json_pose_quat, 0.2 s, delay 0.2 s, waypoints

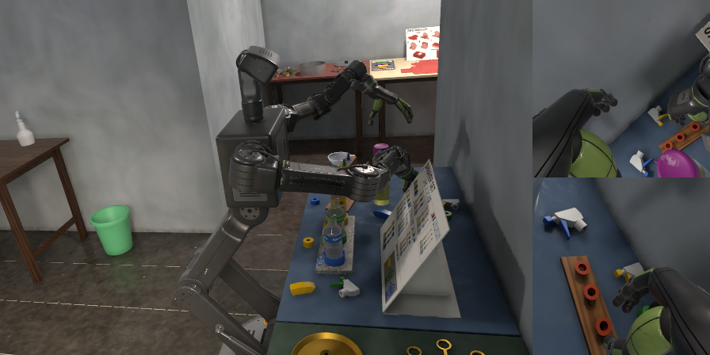R 531 181 862, 2 0 -100, 83 56 1, 36, tips 15 21 124, 24 72 125, 6 72 125, -10 40 66, -21 39 60. L 449 291 1117, 10 -2 -99, -97 21 -11, 96, tips 15 21 118, 21 -115 119, 4 -115 120, -13 -116 116, -29 -113 96. Base. Camera 358 -1289 1642, -22 89 -41, 98 19 -11
{"right": {"position": [0.531, 0.181, 0.862], "rotation": [0.007, 0.471, 0.882, 0.004], "gripper": 0.036, "thumb": [0.015, 0.021, 0.124], "index": [0.024, 0.072, 0.125], "middle": [0.006, 0.072, 0.125], "ring": [-0.010, 0.040, 0.066], "little": [-0.021, 0.039, 0.060]}, "left": {"position": [0.449, 0.291, 1.117], "rotation": [0.033, -0.628, 0.776, -0.041], "gripper": 0.096, "thumb": [0.015, 0.021, 0.118], "index": [0.021, -0.115, 0.119], "middle": [0.004, -0.115, 0.120], "ring": [-0.013, -0.116, 0.116], "little": [-0.029, -0.113, 0.096]}, "base": [0.000, 0.000, 0.000]}

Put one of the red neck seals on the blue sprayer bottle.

{"right": {"position": [0.531, 0.181, 0.825], "rotation": [0.008, 0.470, 0.883, 0.007], "thumb": [0.015, 0.020, 0.124], "index": [0.024, 0.073, 0.125], "middle": [0.006, 0.073, 0.125], "ring": [-0.010, 0.041, 0.066], "little": [-0.021, 0.039, 0.059]}, "left": {"position": [0.450, 0.290, 1.117], "rotation": [0.035, -0.627, 0.777, -0.039], "middle": [0.004, -0.115, 0.119]}}
